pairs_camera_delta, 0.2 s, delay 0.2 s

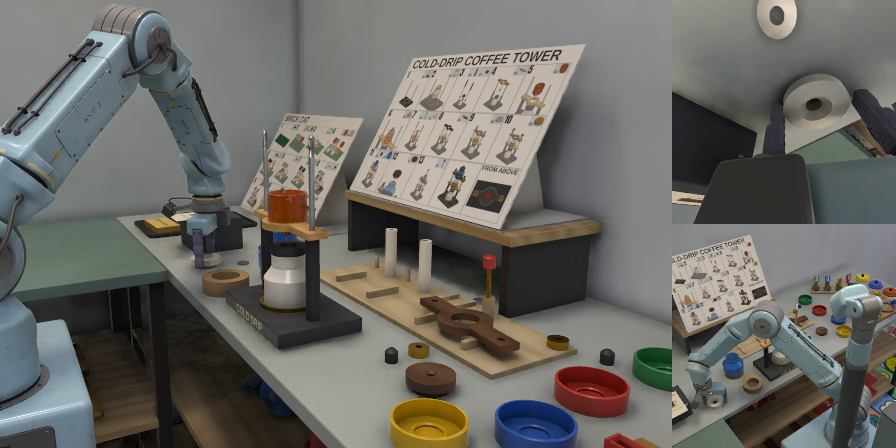R -264 59 1258, 0 98 21, -8 21 -97, 67. Camera 1146, 0 -98 -21

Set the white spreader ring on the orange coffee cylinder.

position x=+0 y=+0 z=+0 grip=-13
